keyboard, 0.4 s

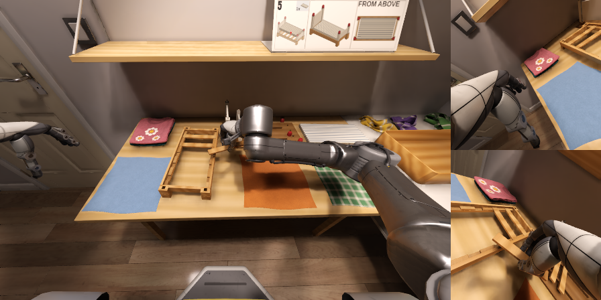R 10 418 438, -5 99 10, -45 -11 88, 17, tips 16 34 134, 25 68 135, 7 67 136, -11 65 132. L -494 328 297, 0 100 0, 0 0 -100, 104, tips 9 10 133, 25 -112 135, 6 -113 135, -11 -113 131. Base. Head 0 45. Camera 1288, 0 71 70, 100 0 0

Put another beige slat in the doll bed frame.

R> a64 s2 i2 e14 x14
